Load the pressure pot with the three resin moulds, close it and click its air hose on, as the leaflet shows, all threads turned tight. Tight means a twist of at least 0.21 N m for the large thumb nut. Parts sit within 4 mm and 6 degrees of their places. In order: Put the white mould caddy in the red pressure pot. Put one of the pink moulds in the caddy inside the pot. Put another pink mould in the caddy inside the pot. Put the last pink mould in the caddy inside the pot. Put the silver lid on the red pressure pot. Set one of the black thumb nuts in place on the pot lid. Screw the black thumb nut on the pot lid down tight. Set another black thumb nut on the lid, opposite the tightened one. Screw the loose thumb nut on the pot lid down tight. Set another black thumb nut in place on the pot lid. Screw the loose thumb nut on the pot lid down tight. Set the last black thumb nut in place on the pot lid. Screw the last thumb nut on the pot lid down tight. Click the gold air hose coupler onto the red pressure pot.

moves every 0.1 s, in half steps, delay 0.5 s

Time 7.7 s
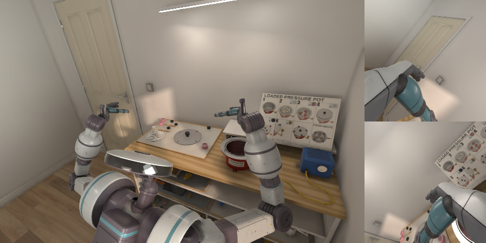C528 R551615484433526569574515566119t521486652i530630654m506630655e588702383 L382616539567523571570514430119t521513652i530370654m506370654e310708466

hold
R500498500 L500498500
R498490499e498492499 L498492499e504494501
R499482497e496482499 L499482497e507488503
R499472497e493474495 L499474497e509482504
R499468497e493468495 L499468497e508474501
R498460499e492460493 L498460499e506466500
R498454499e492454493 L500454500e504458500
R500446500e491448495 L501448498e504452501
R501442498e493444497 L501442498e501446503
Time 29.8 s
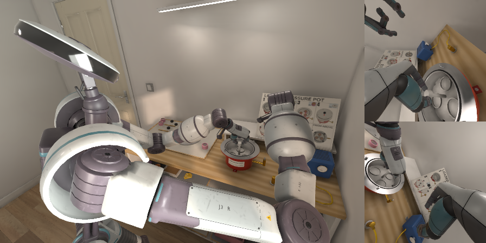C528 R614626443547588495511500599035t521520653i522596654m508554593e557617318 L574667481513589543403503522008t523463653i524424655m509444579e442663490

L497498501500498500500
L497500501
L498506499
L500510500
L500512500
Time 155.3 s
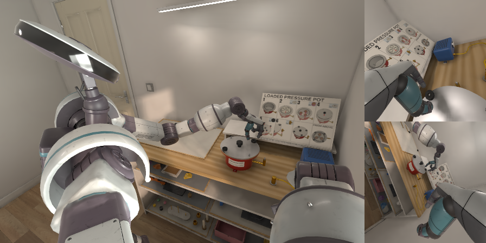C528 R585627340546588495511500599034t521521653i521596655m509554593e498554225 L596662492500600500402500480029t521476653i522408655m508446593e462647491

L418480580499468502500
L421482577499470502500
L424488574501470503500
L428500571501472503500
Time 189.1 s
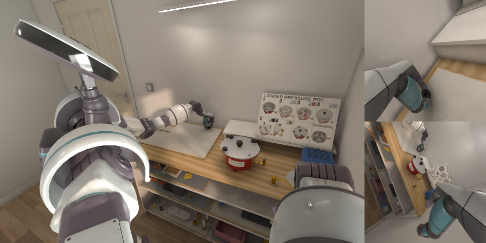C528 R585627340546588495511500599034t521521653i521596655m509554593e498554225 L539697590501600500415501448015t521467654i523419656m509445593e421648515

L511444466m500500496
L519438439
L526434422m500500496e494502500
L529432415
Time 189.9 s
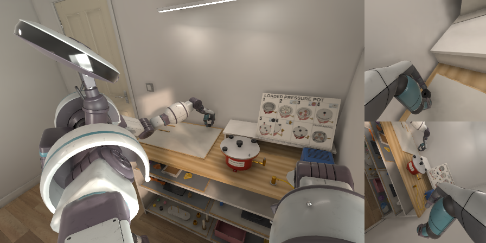C528 R585627341546588495511500599034t521521653i521596655m509554593e498554225 L542685581501600500415501448013t521466653i523419655m509446583e419648515

L530434413
L530434413
L529436415
L525442420
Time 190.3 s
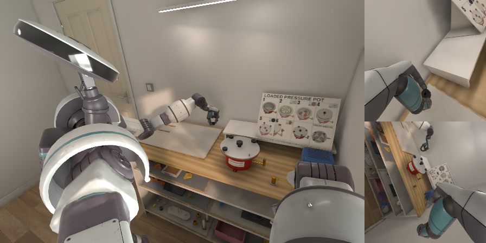C528 R585627340546589495511500599034t521521653i521596655m509554593e498554225 L547672564501600501415501448013t521466653i523419655m509446580e421649514

L524456428
L521472435
L525490424
L529502408
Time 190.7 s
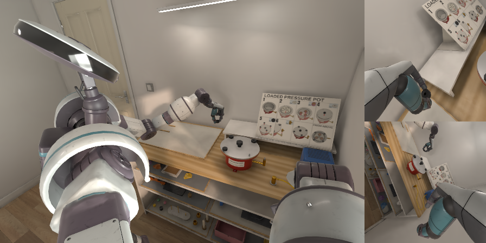C528 R585627340546588495511500599034t521521653i521596655m509554593e498554225 L552660549501600500415501448014t521466653i523419655m509445579e425649512

L533506397
L533508393e538514468
L536508392
L532508395
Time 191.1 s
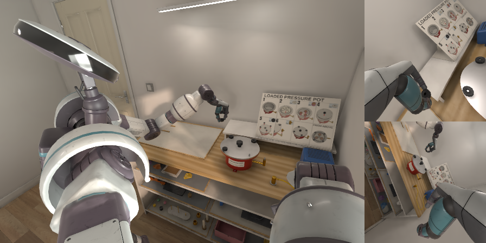C528 R585627340546588495511500599034t521521653i521596655m509554593e498554225 L557651534501600500415501448014t521466653i523419655m509445579e432648510

L535508393
L533508393
L536508392
L534508391
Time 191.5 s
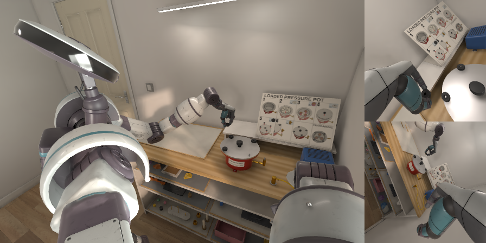C528 R585627340546588495511500599034t521521653i521596655m509554593e498554225 L564652511501600500415501448014t521466653i523419655m509445579e441652502

L534510391e545506451
L532514395
L531516403e539500461
L527522414e531490482
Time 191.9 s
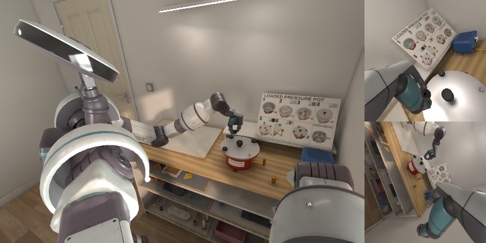C528 R585627340546588495511500599034t521521653i521596655m509554593e498554225 L571654490501600500415501448014t521466653i523419655m509445579e450655492

L518528443e517490496
L509530471
L501524492
hold
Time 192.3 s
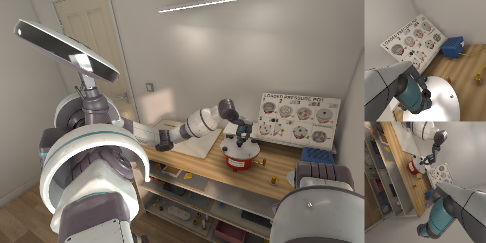C528 R585627340546588495511500599034t521521653i521596655m509554593e498554225 L578656468501600500415501448014t521466653i523419655m509445579e459657483

hold
hold
hold
L500502500
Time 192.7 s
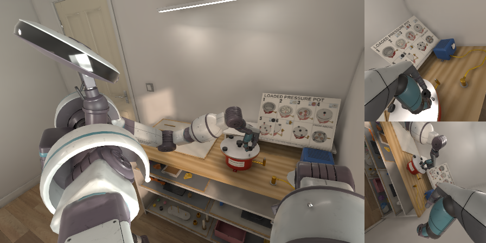C528 R585627340546588495511500599034t521521653i521596655m509554593e498554225 L581662458500600500415500448014t521466653i523419655m509445579e460656481

L501506498
L503512499
L503514499
L500512500
L500512500
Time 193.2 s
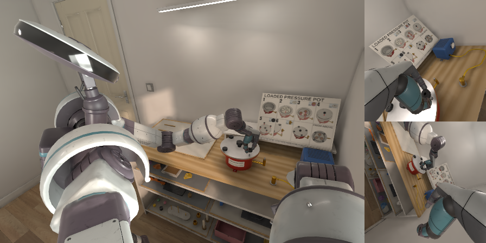C528 R585627340546588495511500599034t521521653i521596655m509554593e498554225 L581662458501600500415501448014t521466653i523419655m509445579e460656481

L500512500
L500512500
L500510500
L500510500
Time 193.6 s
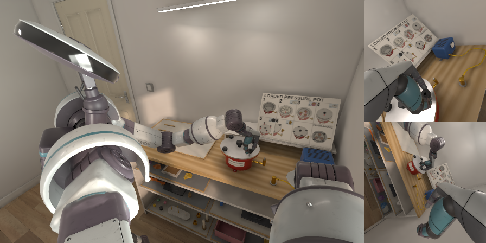C528 R585627340546588495511500599034t521521653i521596655m509554593e498554225 L582664458501600500415501448014t521466653i523419655m509445579e460657481

L500512500
L500512500
L499510502
L500508500
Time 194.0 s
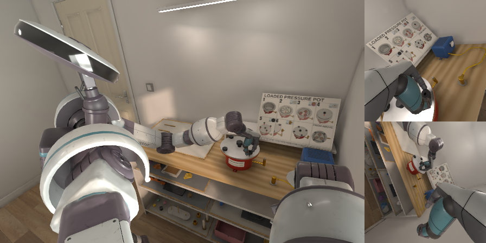C528 R585627340546588495511500599034t521521653i521596655m509554593e498554225 L581666457501600500415500448014t521466653i523419655m509445579e459658481

L500500500
hold
hold
hold
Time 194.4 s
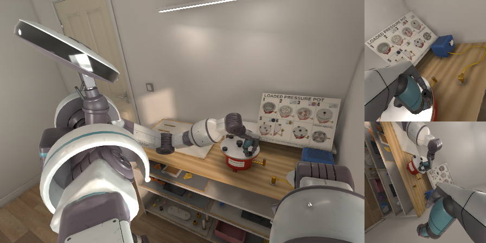C528 R585627340546588495510500599034t521521653i521596655m509554593e498554225 L581669457501600500415501448014t521466653i523419655m509445579e458659480

hold
hold
Lt501495499i501506498
Lt500499500i500501500
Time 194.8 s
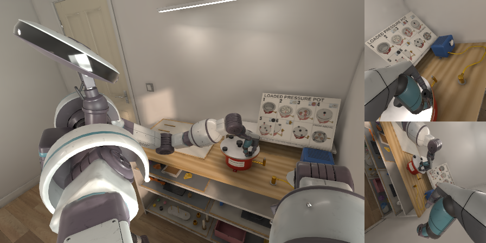C528 R585627340546588495511500599034t521521653i521596655m509554593e498554225 L581669457501600500415501448014t521466653i523419655m509445579e458659480

Lt500501500i500499500
hold
Lt500501500i500499500
Lt500501500i500499500
Lt500504500i499496500
Lt500505500i499496500
Lt500503500i499496500m500501503
Li500498500m500500507
L496500499m500500507
L490500494m500500508
L484498485501500503500m500500507e497500503
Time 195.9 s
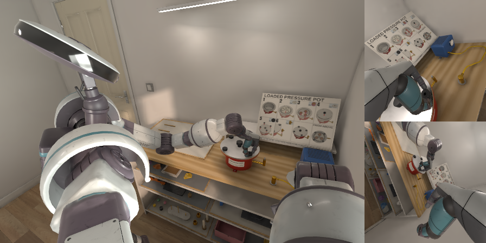C528 R585627340546588495511500599034t521521653i521596655m509554593e498554225 L581669457501600500415501448018t521469653i523416655m509445579e458659480

L486498471m500500503e502490511
L487498461m499500503e505484515
L484502457i501506499e504494506
L480502462i501511498e499504497
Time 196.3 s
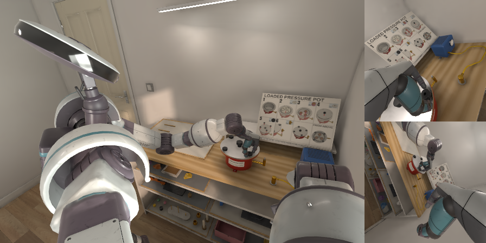C528 R585627340546588495511500599034t521521653i521596655m509554593e498554225 L581669457501600500415501448023t521472653i522412655m509445586e458659480

L475502475i500513498m500500501
L471500491i500511498
L472500506i500503500
L478500517i499498501
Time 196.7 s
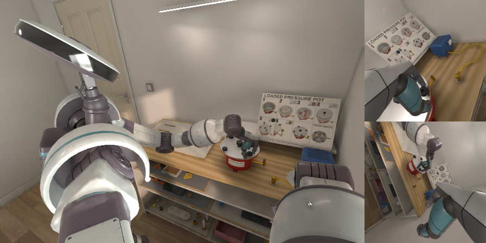C528 R585627341546588495511500599034t521521653i521596655m509554593e498554225 L579668452500600501415500448027t521472653i522403656m509446591e458657482

L487500529i499496501
L493502536
L500504543i499492501
L509504544i498489502
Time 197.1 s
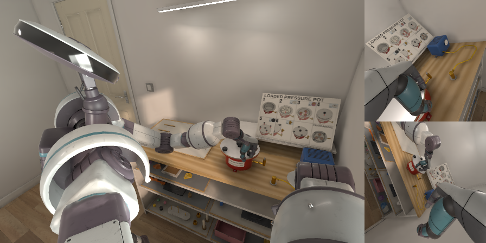C528 R585627340546588495510500599034t521520653i521596655m509554593e498554225 L575668448500600501415500448021t521472653i523415654m508446592e457659482

L519506540i497485502
L529506526i497481503
L533506509i497481502
L531502491i498488501
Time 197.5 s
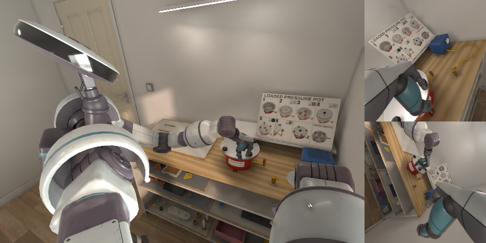C528 R585627340546588495511500599034t521520653i521596655m509554593e498554225 L571668452500600500414500448018t521472653i524421653m508446592e452659486

L523498479i500502500
L516498470i501508499
L507500464e517498485
L500502461i501509499
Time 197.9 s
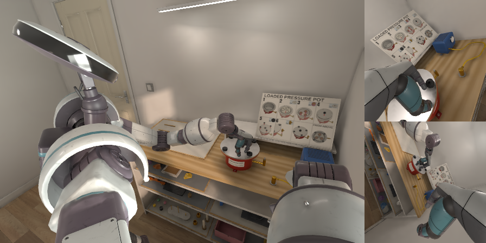C528 R585626341546588495510500599034t521521653i521596655m509554593e498554225 L573669460500600500415500448024t521472653i522409655m508446592e453658487

L492502460i502512499
L481502465i502514499
L473500477i501515498
L471500493i500511498
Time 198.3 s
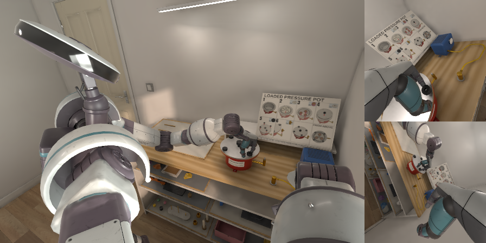C528 R585627340546588495511500599034t521521653i521596655m509554593e498554225 L578668455500600500415500448027t521472653i521404655m508446592e458657483

L474500507i499500500
L479502520i499495501
L485502528
L493502536i499495501
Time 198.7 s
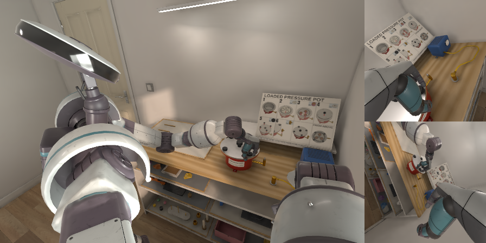C528 R585627340546589495511500599034t521521653i521596655m509554593e498554225 L577669448500600500415500448022t521472653i523413655m508446592e457659482

L500502543i498492501
L508502546i498489502
L519504540i497484502
L529506526i497481503
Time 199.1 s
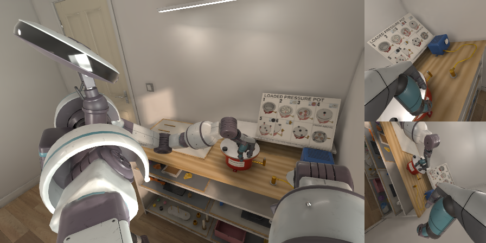C528 R585627340546588495511500599034t521521653i521596655m509554593e498554225 L572669450500600500415500448020t521472653i523418654m508446592e454660484

L534506507i497481502e518488498
L531504491i498488501
L523498479i500501500
L513500471i501507499
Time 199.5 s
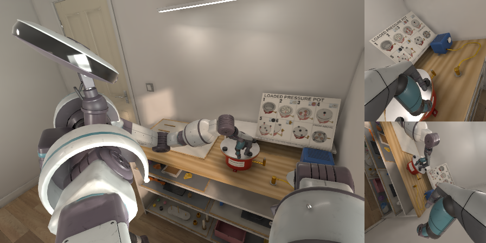C528 R584626340547588495510500599034t521520653i521596655m509554593e498554225 L571668457500600500415500448017t521472653i524423653m508446592e452659487

L507500466i501509499
L500500461i501509499
L492500460i501512499
L481500465i502514499
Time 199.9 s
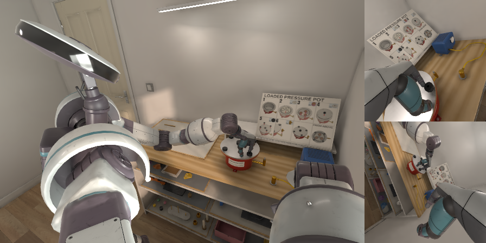C528 R585627340546589495511500599034t521521653i521596655m509554593e498554225 L577669458499600500415499448027t521472653i521403655m508446592e456657486

L473500477i502515498
L472500489i501512498
Li500501500
Li499496501
